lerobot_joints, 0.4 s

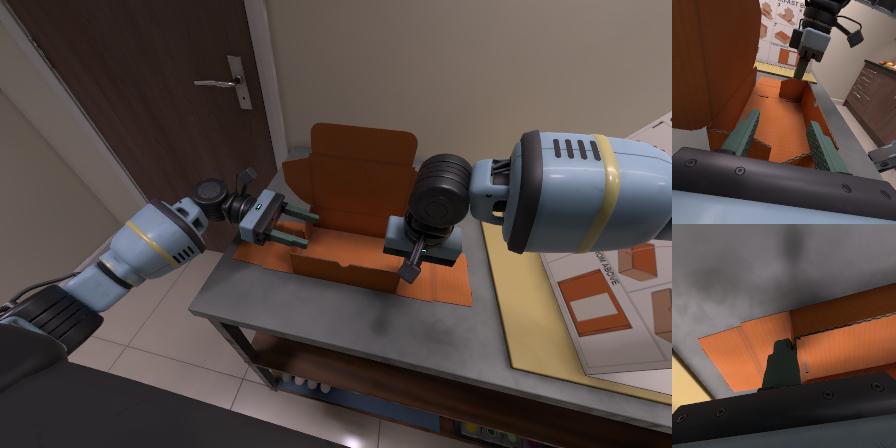R joints 129 20 -109 100 92 -73 81, 492 -55 872, 8 -1 -100, 3 100 0, 0. L joints 64 41 -36 84 129 -71 99, 526 155 892, -3 -99 -17, -100 3 -1, 60. Torso joints 385. Base. Head 13 47. Camera 197 18 1288, 66 16 -73, 23 -97 0
{"right_j1.pos": 128.7, "right_j2.pos": 19.5, "right_j3.pos": -108.8, "right_j4.pos": 100.5, "right_j5.pos": 92.1, "right_j6.pos": -72.8, "right_j7.pos": 81.2, "right_grip.pos": 0, "left_j1.pos": 64.0, "left_j2.pos": 40.9, "left_j3.pos": -36.0, "left_j4.pos": 84.5, "left_j5.pos": 128.7, "left_j6.pos": -70.7, "left_j7.pos": 99.0, "left_grip.pos": 54, "t1.pos": 385.1, "forward.pos": 0.0, "left.pos": 0.0, "turn_left.pos": 0.0, "pan.pos": 13.3, "tilt.pos": 47.0}

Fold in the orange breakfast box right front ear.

{"right_j1.pos": 127.5, "right_j2.pos": 11.4, "right_j3.pos": -106.9, "right_j4.pos": 96.6, "right_j5.pos": 91.9, "right_j6.pos": -73.8, "right_j7.pos": 85.9, "right_grip.pos": 0, "left_j1.pos": 63.9, "left_j2.pos": 40.4, "left_j3.pos": -36.6, "left_j4.pos": 83.5, "left_j5.pos": 127.9, "left_j6.pos": -70.8, "left_j7.pos": 98.2, "left_grip.pos": 55, "t1.pos": 384.1, "forward.pos": -0.1, "left.pos": -0.1, "turn_left.pos": 0.0, "pan.pos": 13.3, "tilt.pos": 47.0}
